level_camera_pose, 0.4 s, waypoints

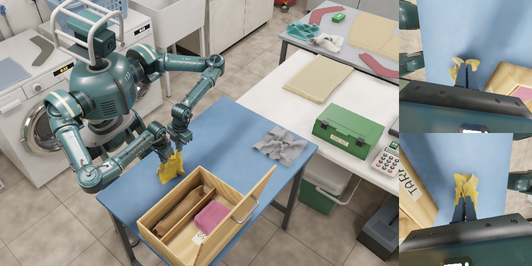R -197 1163 973, 2 99 11, -73 -6 68, 4. L -133 1162 1042, -10 99 -4, 75 5 -66, 2. Base. Camera 2084, -3 72 70, 100 4 0
R451791493502599511427494568004 L467791511490599496575505434002 B500500500

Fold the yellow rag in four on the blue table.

R458794501502599511427494568005 L474794518490599496575505434005
